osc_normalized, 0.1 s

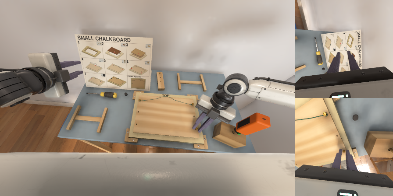R 309 -242 47, -25 18 -95, -57 -82 0, 17. L 501 296 251, 85 0 -52, 52 -1 85, 30. Base. Head 0 57. Camera 140 0 569, 55 0 -84, 0 -100 0

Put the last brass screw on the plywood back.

[0.024, 0.012, 0.034, 0.000, 0.000, -0.014, 0.64, 0.000, 0.000, 0.000, 0.000, 0.000, 0.000, 0.54, 0.000, 0.000, 0.000, 0.000, 0.000]
